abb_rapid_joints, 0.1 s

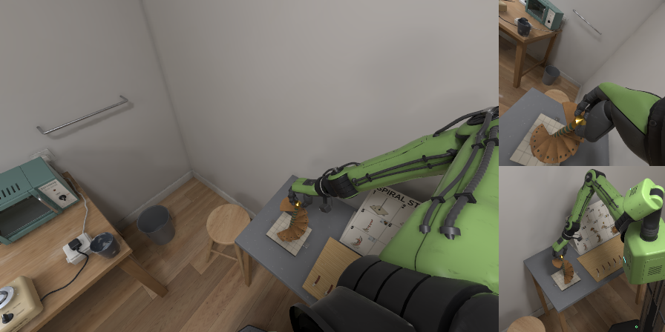R joints -53 102 111 -12 87, 396 -393 242, 0 -4 -100, 95 30 -1, 15, tips 13 32 124, 26 61 125, 5 62 125, -10 42 56. Torso joints 903. Base. Head -29 46. Camera 120 -38 860, 61 -33 -72, -48 -88 0
MoveAbsJ [-52.6,102.5,110.7,-12.1,87.1], vmax, fine, tool0;
g_MoveTo 14.5;
Set_thumb [12.8,32.1,123.8];
Set_index [26.4,61.0,125.4];
Set_middle [5.2,62.2,124.6];
Set_ring [-9.9,42.1,56.3];
Set_torso [903.1];
Set_base [0.0,0.0,0.0];
Set_head [-28.6,45.9];

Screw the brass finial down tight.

MoveAbsJ [-53.2,103.3,112.6,-17.6,93.3], vmax, fine, tool0;
g_MoveTo 0.0;
Set_thumb [19.6,66.7,107.0];
Set_index [20.1,42.0,117.4];
Set_middle [5.1,46.0,116.6];
Set_ring [-9.9,42.4,55.8];
Set_base [0.1,0.0,0.0];
